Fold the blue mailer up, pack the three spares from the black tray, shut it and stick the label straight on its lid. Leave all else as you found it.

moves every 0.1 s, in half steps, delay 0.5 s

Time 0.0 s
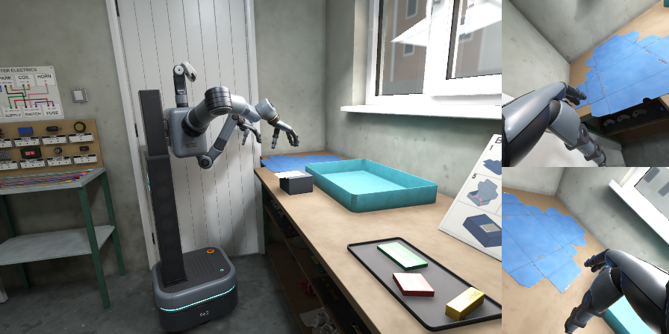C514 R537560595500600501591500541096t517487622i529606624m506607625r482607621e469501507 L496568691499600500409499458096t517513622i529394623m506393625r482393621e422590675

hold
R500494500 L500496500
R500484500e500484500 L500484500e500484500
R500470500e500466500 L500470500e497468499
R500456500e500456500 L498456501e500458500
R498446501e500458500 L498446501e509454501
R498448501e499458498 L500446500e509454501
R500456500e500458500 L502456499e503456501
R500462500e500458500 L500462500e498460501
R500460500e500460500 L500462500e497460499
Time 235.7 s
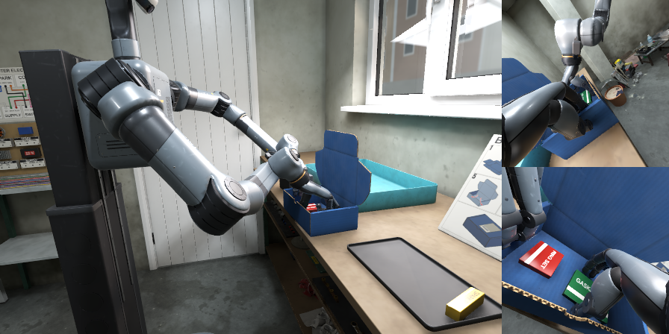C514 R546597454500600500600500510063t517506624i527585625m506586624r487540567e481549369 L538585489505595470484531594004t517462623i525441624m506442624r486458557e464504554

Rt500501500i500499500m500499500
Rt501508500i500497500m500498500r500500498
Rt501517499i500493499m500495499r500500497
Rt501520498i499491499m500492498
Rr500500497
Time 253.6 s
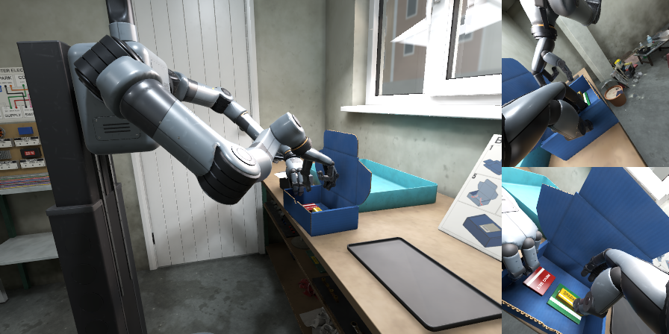C514 R548569458500600500598500522045t517516623i526578625m506577624r487540567e487531369 L538585489505595470483531594004t516463623i525441624m506443624r486457557e466499550

hold
hold
hold
hold
R492456496502500489500t500504501i500496500m500496501
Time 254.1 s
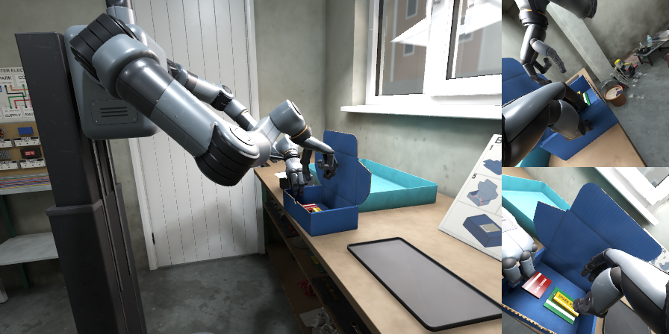C514 R548562458500600500598500522045t517516623i526578625m506577624r487540567e487524369 L537585489505595470483531594004t516463623i525441624m506443624r486457557e467497548

R490412495505500477500t501508499i500495499m500497500r500500499
R492392494505500473500t500502500i500497499m500499500r500501500
R501390497506500475500t500505499i500496499m500498499r500501500e517478488
R518384502506500476500t501514497i499492499m500492498r500500498e527468499
R534386507503500480500t500502500i500499500m500499500r500499500e531464510
R553406517502500487500t501510498i500495499m500495499r500500498e536460523
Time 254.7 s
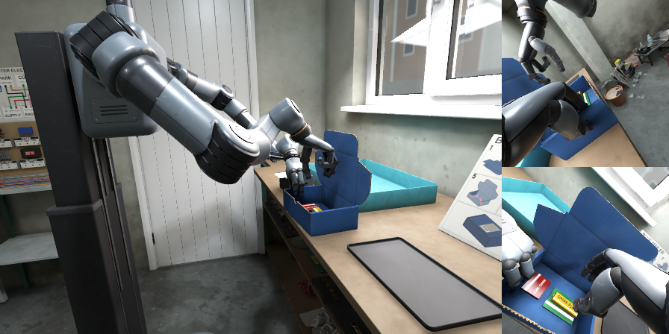C514 R547553458508600502597492522040t517519624i526575625m506575625r487540567e487524367 L538585490505595470483531594004t516463623i525442624m506443624r486457557e467497548

R566434525t499492502i500503501m500502502r500500501
R571476528501500502500m500501501r500500501
R562516525500500506500t499494502
R539546514499500504500i500501500m500499500
R514562503t500501500m500499500
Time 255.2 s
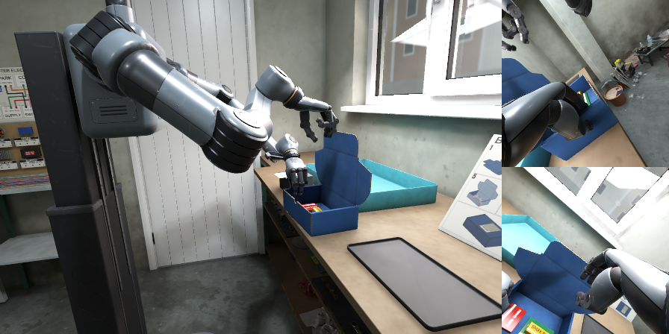C514 R552526459527596506594473521026t517528622i526569624m506571623r487540566e494515368 L538585489505595470483531594004t516463623i525442624m506443624r486457557e467497548

R502570499i500499500m500498500
R497568499t500504500i500498500m500498500
R498542501t500505500i500496500m500495500
Rt500505500i500495500m500495500
R500502500t500505500i500496500m500495500
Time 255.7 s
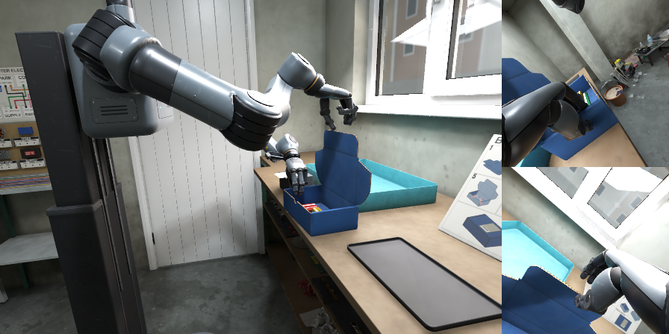C514 R567527464524597505594475521032t517523624i526571625m506571624r487540566e497513376 L538585490505595470483531594004t516463623i525442624m506443624r486457557e467497548

R499502498t500505500i500496500m500495500
Rt500504500i500495500m500495500
Rt500505500m500495500
Rt500505500i500495500m500495500
Rt500505500i500495500m500495500
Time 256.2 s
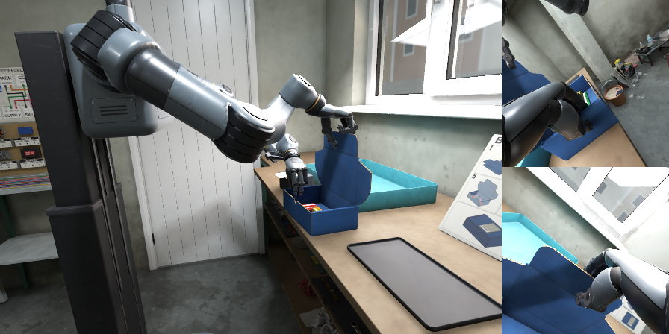C514 R567538464525597506594474521022t517528624i525567625m506566625r487540566e494517375 L538585489505595470483531594004t516463623i525441624m506443624r486457557e467497548

Rt500505500i500495500m500495500
Rt500505500i500495500m500495500
Rt500505500i500495500m500495500
Rt500500499i500495500m500500499
Rt501508497i500497498m500495497
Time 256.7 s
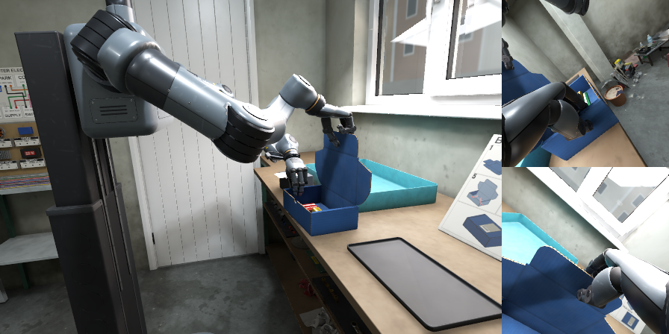C514 R567538464525597506594474521008t517535624i525561625m506559625r487540566e494517375 L538585489505595470483531594004t516463623i525441624m506443624r486457557e467497548

Rt503524490i499490495m500488493r500500498
Rt505537481i499484492m500482490r500500497
Rt506539478i499482491m500481489
Rr500500497
Rr500500497
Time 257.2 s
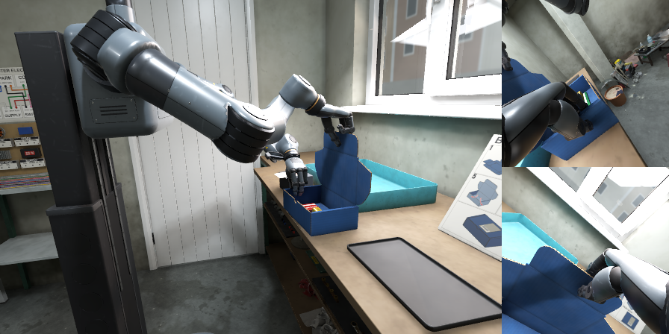C514 R567538464525597506594474521000t517538624i524555625m506555625r487540566e494517375 L538585489505595470483531594004t516463623i525441624m506443624r486457557e467497548

Ri498481491
Rt507536479m500480488r500500497
hold
hold
Rr500501498
hold
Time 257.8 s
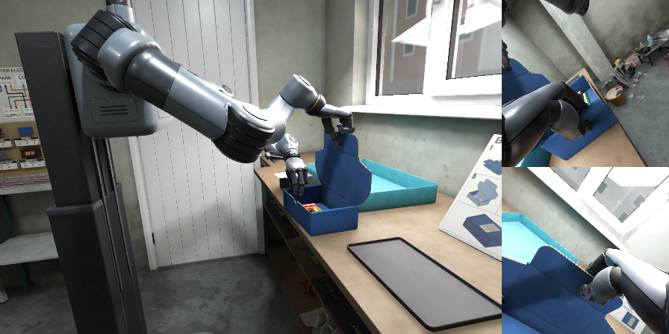C514 R567538464525597506594475521000t516542623i524555624m506555624r487540561e494517375 L538585489505595470483531594004t516463623i525441624m506443624r486457557e467497548

hold
Rr500501499
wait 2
R495502498504500482500e491508482
R488504496508500463500
R485504495512500455500
R486504497511500454500
R486506497511500454500
R487506498511500454500e474522480
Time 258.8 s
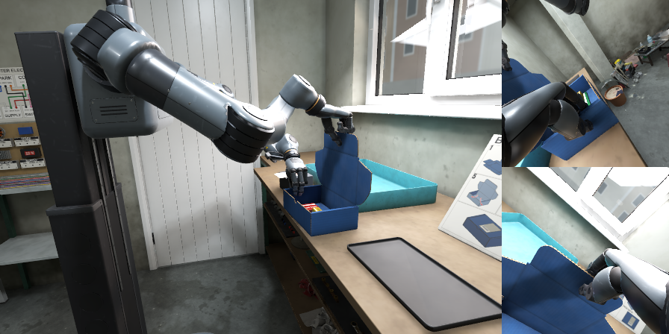C514 R567538464533594507592466521000t516542623i524555624m506555625r487542557e494517374 L538585490505595470483531594004t516463623i525441624m506443624r486457557e467497548

R487506498511500454500e479516484
R488508496510500452500e482514492
R488508496510500452500e486512497
R486510497512500451500e492508503
R486512497512500451500
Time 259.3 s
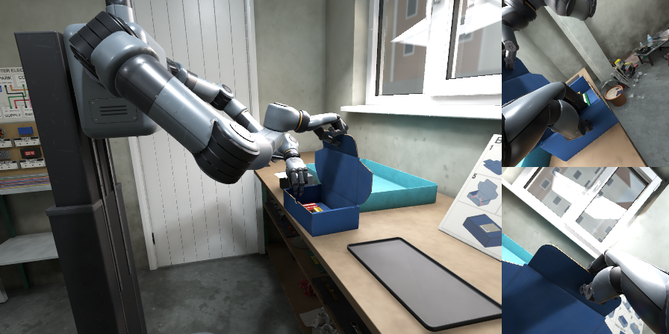C514 R564538464567572515571431516000t516542623i524555624m506555625r487542557e486525367 L538585489505595470483531594004t516463623i525441624m506443624r486457557e467497548

R486514497510500452500
R485518495509500454500
R485524495508498457500
R488528496507498466500t508535480i498480490m500479487r500501499
R490532497506500475500
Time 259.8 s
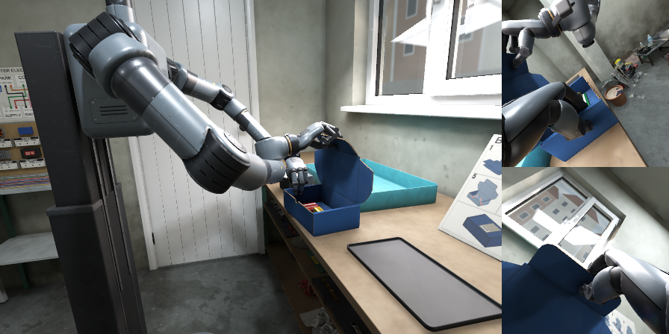C514 R561540463589541520540409508000t516542623i524555624m506555625r487542557e483528367 L538585489505595470483531594004t516463623i525441624m506443624r486457557e467497548

R497538497505502483500
R504542499502502489500
R513544500502500489500
R515542501502500489500t505527487i499484493m500483491
R507534502t501510496i500495498m500494497
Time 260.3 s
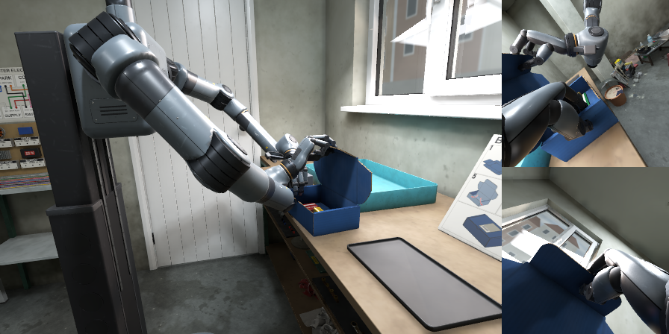C514 R557546462597507522507400501000t517543622i524555624m506556625r486543556e483530374 L538585489505595470483531594004t516463623i525441624m506443624r486457557e467497548

R495528504498500505500t500500499i500500499m500499500 Lt503475490i499515494
R489524506496500512500t500498500i500499500m500499500
R486518509496500512500t500498500
R485516512496500512500t500499500i500496499m500496498 L501498502
R487516511497500514500t500498500i500496498m500496497 L501498502
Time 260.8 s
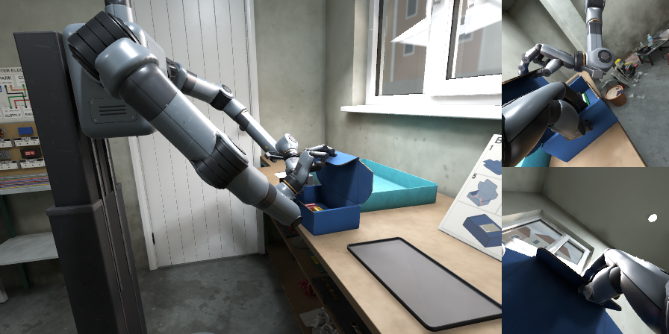C514 R558551463597495522495400498000t517542623i524557625m506558625r486543556e482531385 L538585489506595470483531594004t516463623i525441624m506443624r486457557e467497548

R487516507497498514500t500490500i500503498m500500496r500498504 Lt503473489i499514494m500516490
R492516503497498516500t500494500i500496497m500494495r500499505
R496516499496500518500t500490500i500502497m500499495r500499505
R497516497495500521500t500495501r500499505 L501498497
R499518496493500528500t500491501i501508499m500505498r500499505
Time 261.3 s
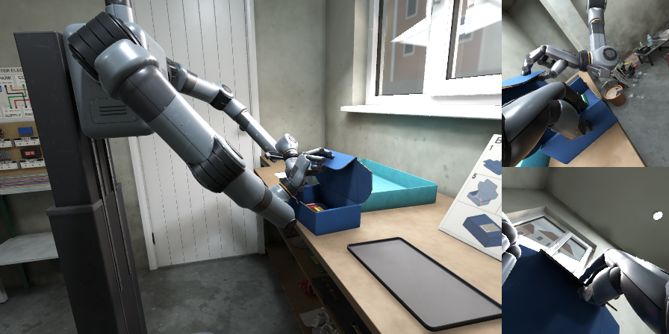C514 R555555464598504521504400501010t517538623i525565626m506565628r486543556e480533383 L537585490505595470483530594004t517464624i525442624m506444623r486457557e467497548

R502516499492500531500i501509500m500506499r500499504
R502512499495500521500t500495500i501508500r500499503
Rm500501500
R502502499499500503500i500502500r500500501
R499500498499500503500t500498500i500500501m500499501
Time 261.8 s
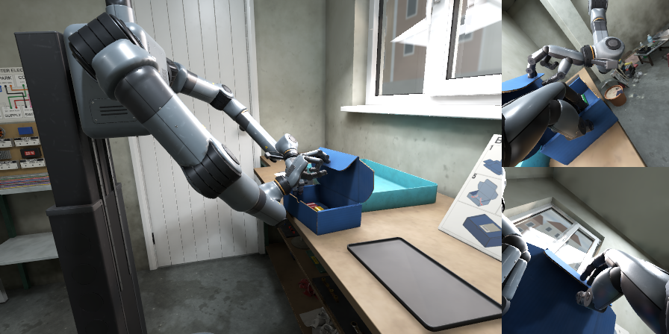C514 R553559464595521522521402504025t517527624i526569623m506569623r487541564e478534377 L537585490505595470483530594004t517464624i525441624m506444623r486457557e467497548

R481490494499500509500i500497502 Lt501474489m500515491
R462478490497500516500t500497500i500497501e488500462 L500500500
R451474488495500517500e484500457
R447472489495500515500e480502461
R447472489497500514500i500498500m500499500e477504466
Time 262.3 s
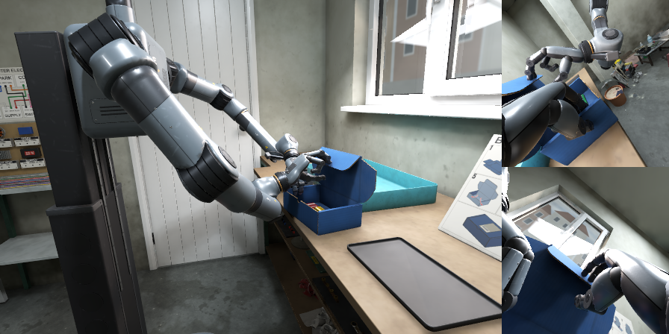C514 R553561464593531521530405507038t517522624i526577623m506576623r487540567e477534374 L538585489505595470483531594004t518463624i525441624m506444623r486457557e467497548

R452474490498500513500e479504471
R470484494i500500501m500500501
Ri500501500
hold
R500500500
